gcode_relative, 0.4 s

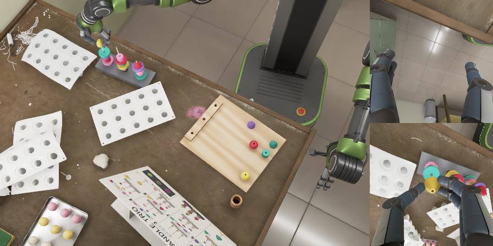R 393 -749 173, -1 2 -100, -24 97 2, 22, tips 0 -20 146, 12 19 147, -12 19 146. L 627 163 94, 0 0 -100, -100 0 0, 126, tips 0 75 145, 12 -74 147, -12 -74 147. Camera 1074 -136 1357, -35 -16 -92, -28 96 -6

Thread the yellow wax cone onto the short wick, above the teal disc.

T1 G91 G1 X0.1 Y0.0 Z-0.5 A0.0 B0.0 C0.0 S7.1
